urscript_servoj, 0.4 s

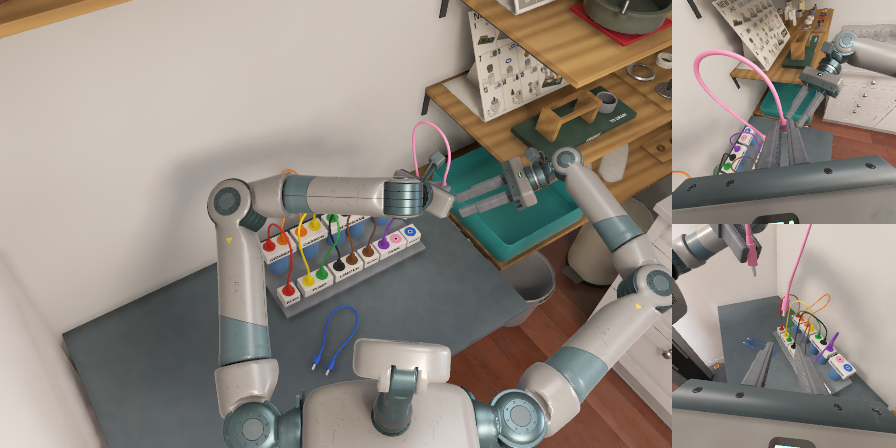R joints 98 56 -87 81 149 -77 -63, 636 -245 374, -5 87 -50, 99 0 -10, 40. L joints 111 9 -69 108 70 -84 66, 571 -160 506, 63 -47 -62, -60 -80 0, 11. Torso joints 687. Base. Camera -363 144 1559, 62 -5 -78, -4 -100 3
servoj([1.7145, 0.9837, -1.5135, 1.4188, 2.5949, -1.3411, -1.0976]) # right
rq_move(176) # right
servoj([1.9384, 0.1653, -1.2087, 1.8897, 1.2223, -1.4655, 1.1484]) # left
rq_move(233) # left
set_torso([0.687])
set_base([0.000, 0.000, 0.0000])

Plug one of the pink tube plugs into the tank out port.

servoj([1.7141, 0.9829, -1.5137, 1.4200, 2.5941, -1.3389, -1.0971]) # right
servoj([1.9384, 0.1666, -1.2083, 1.8931, 1.2222, -1.4666, 1.1502]) # left
rq_move(255) # left
set_base([0.000, 0.000, 0.0001])
